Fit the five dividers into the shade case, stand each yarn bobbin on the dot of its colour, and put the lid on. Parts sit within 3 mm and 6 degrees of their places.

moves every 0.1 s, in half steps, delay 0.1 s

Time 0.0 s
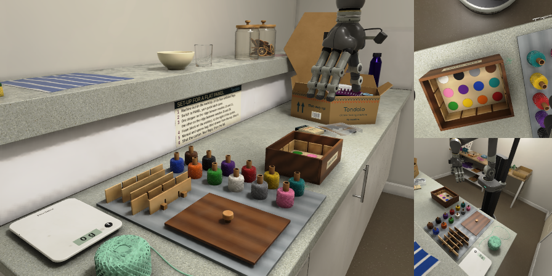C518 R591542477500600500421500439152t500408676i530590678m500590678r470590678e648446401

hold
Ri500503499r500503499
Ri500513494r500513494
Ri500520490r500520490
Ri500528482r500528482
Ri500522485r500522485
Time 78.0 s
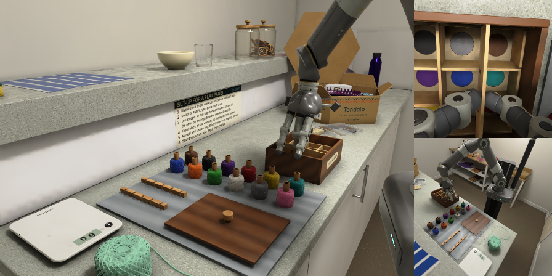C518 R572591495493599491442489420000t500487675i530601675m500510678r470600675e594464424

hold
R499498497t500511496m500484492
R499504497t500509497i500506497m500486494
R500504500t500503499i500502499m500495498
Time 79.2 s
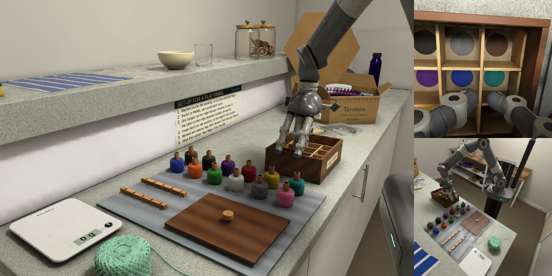C518 R572592495493599491442489420009t500483676i530608670m500515678r470608670e594465424

R497478501t500481500i500512490m500520500r500513490
R496474502t500474500i500509492m500525500r500510492
R493474503t500473500i500511491m500526500
R489482502t500480500i500508493r500503497
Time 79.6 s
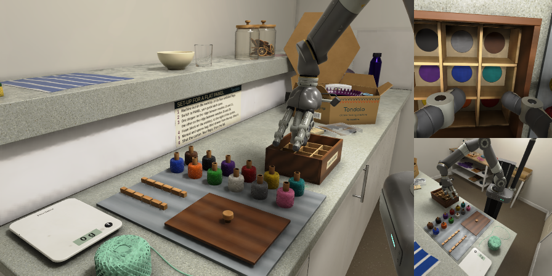C518 R572587496493599491442489420049t500463676i530619662m500536678r470622659e594463422

R484490502i500505496
R483496504i500503497
R486500503499500502500i500501499m500502500
R487500501
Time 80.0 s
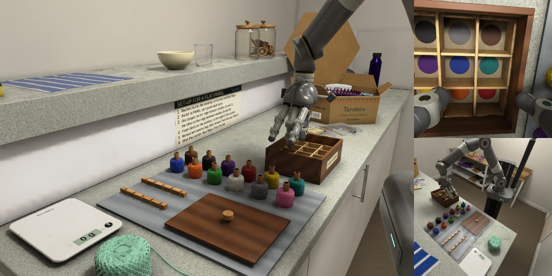C518 R568585496493599491442489420078t500448676i530624657m500550678r470624657e593463422

R486500503
R484500502
R484500502
R486500500
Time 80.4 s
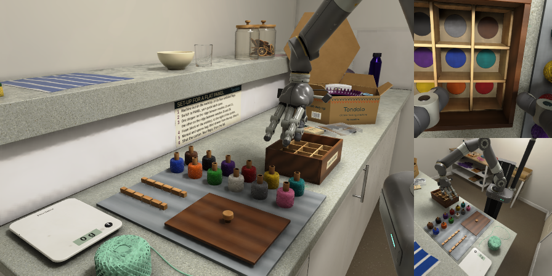C518 R565585497493599490442488420079t500448676i530625657m500550678r470624657e592464423

R487500501497500501500
R486500503
R486500503
R486500500
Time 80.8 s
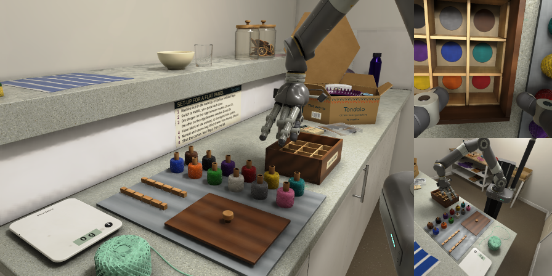C518 R562585498492599489442487420079t500448676i530625657m500550678r470624657e591465424

R486498500
R484500502
R486500503
R486500503499500502500
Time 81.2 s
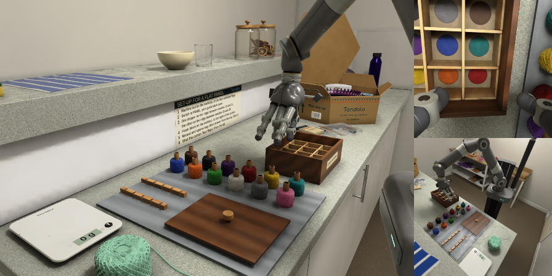C518 R559585498493599489442487420079t500448676i530625657m500550678r470624657e589465424

R487498501
R492500502
hold
hold
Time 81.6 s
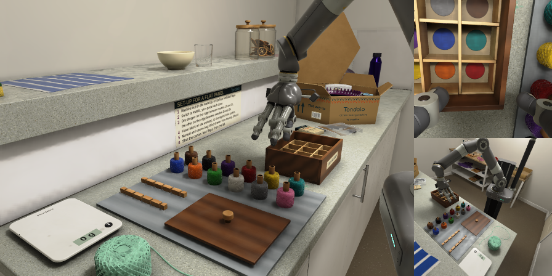C518 R557585498492599488442486420079t500448676i530625657m500550678r470624657e588466425

hold
R474500493500504500500t500508500m500492500
R443500485501506498500t500512500m500488500
R416500479503508499500t500512500m500488500
R404498476503510499500t500512500m500488500
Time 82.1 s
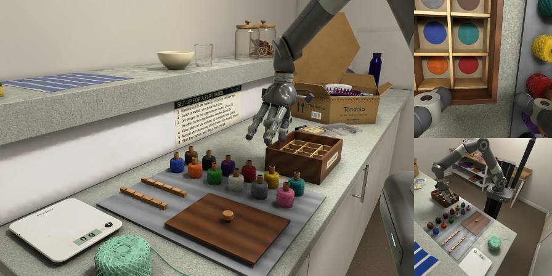C518 R551585497492599489440486421069t500453676i530625657m500545678r470624657e586466425

R402498475501510498500t500512500m500487500
R401500476501510498500t500513500m500487500
R399500475503510499500t500513500m500489500
R399500475503510499500t500505498i500499501m500494498r500499501
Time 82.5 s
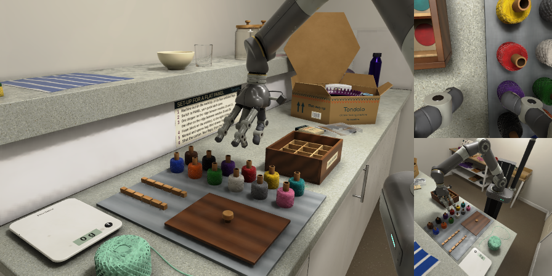C518 R529585492492599491433488426040t500466676i530625657m500530678r470624657e576468423

R400500473503510499500t500503500i500499500m500496500r500501500
R399500475503510499500t500504499i500499501m500494499r500499501
R401500476503510499500t500509498i500496504m500488497r500494505
R408500476501510498500t500501500i500501499m500498500r500499500
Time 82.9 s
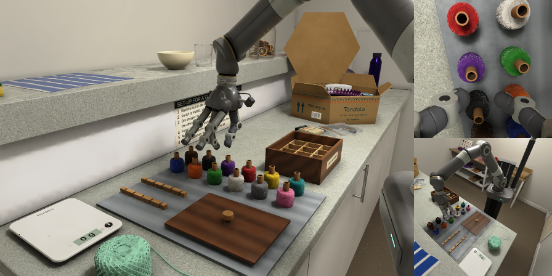C518 R506585487493600493428490432026t500473676i530624658m500522678r470625657e565471422

R424500482501508498500t500500501m500504501r500505496
R444500487503506499500r500503497
R471500493m500504501r500503497
R492498497r500505496
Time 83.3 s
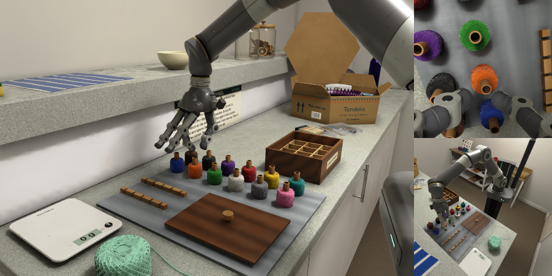C518 R489585483495600495423492437022t500476676i530624657m500521678r470620661e555476421

hold
R502498501499500502500
R500500500
R500504500r500503497
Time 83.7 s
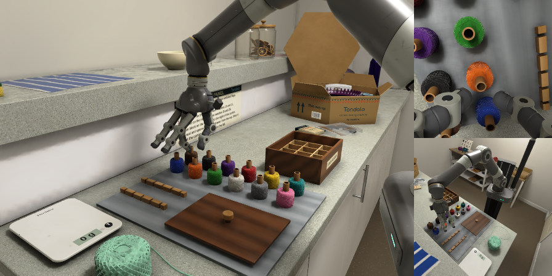C518 R488585482494600495423492437024t500475676i530624657m500522678r470622659e555476421

R500524500
R500544500
R500550500r500504497
R499540502
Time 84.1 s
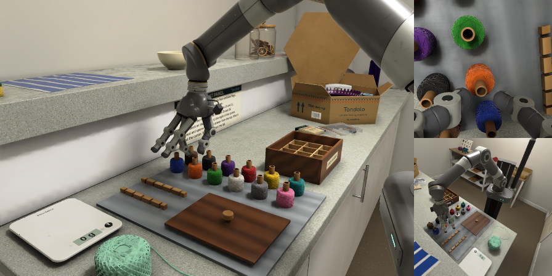C518 R488590482494600495423492437024t500475676i530624657m500522678r470622660e554478422

R500522500r500502498
hold
hold
Rt500505500m500496500
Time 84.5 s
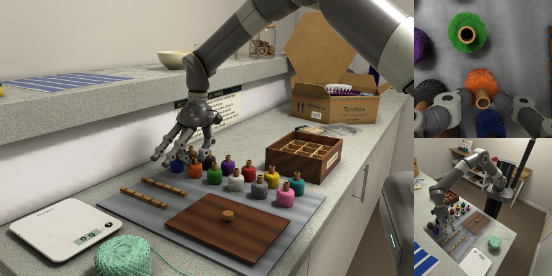C518 R487596482494600495423492437024t500475676i530624657m500522678r470625657e553480424

Rt500506500m500495500
Rm500495500
Rt500506500m500495500
Rt500506500m500495500
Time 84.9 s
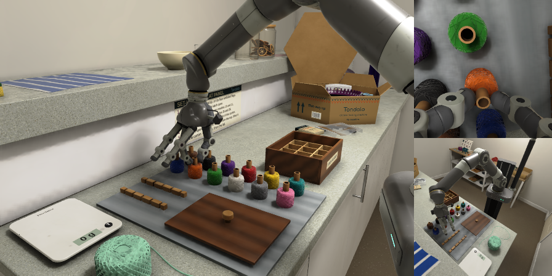C518 R487596482494600495423492437015t500480676i530624657m500518678r470625657e553480424

Rt500502499m500498499
R500500500t500504498i500496504m500494497r500496504
Rt500503498i500493506r500493506
R500496500t500505498i500493506m500493498r500493506
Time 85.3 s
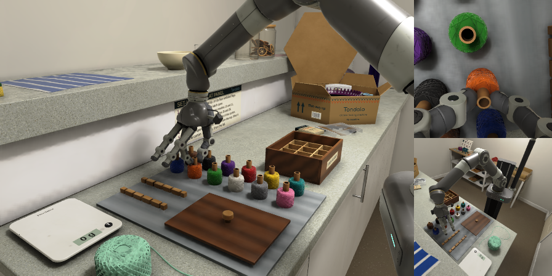C518 R488596483494600495423492437012t500481676i530623658m500517678r470623658e553480424

R500476500i500493505r500494505
R500452500i500493505r500495504
R501426498i500493505r500496503
R504410500i500493505
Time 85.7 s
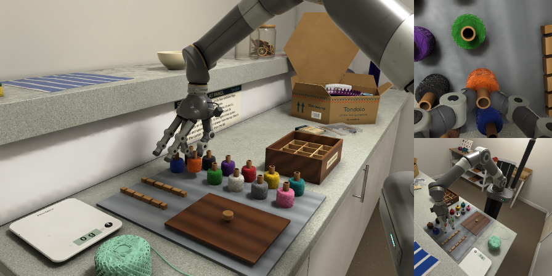C518 R488588482494600495423492437012t500482676i530614665m500516678r470616665e554478422

R527414510
R554432520r500498501
R577462528
R592490531r500497502
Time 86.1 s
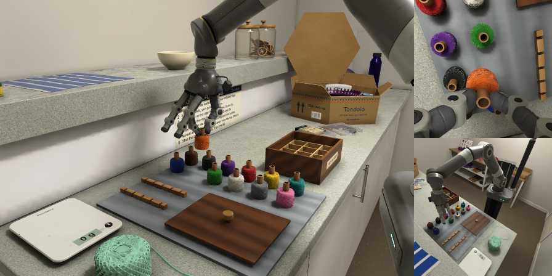C518 R496571485493600495423492437012t500482676i530609669m500516678r470613667e560471418

R595504533r500496502
R597506534
R599504535
R599504535
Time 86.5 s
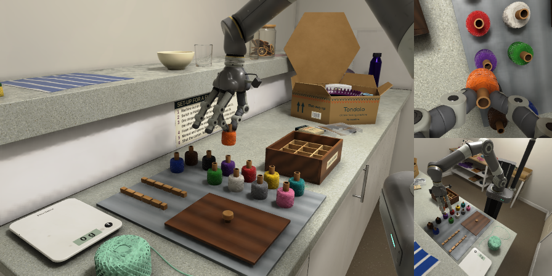C518 R517572493493600495423492437012t500482676i530609669m500516678r470608669e570466419

R599504535501502498500
R597504534
R595504533
R597504534
